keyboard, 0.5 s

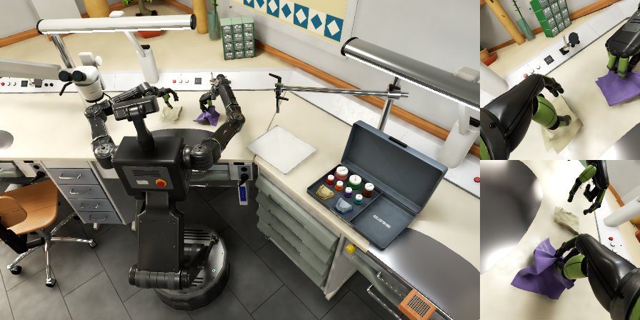R -272 1170 1578, -2 100 1, -97 -2 24, 0, tips 18 47 122, 25 59 125, 2 50 122, -10 43 56, -22 41 51. L -473 1120 1605, 29 96 4, -32 14 -94, 52, tips 15 -14 125, 24 -80 126, 6 -81 125, -10 -40 66, -22 -39 59. Base. Camera 1235, -4 71 70, 100 6 0

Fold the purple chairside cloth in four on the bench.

R> a1 r18 j1
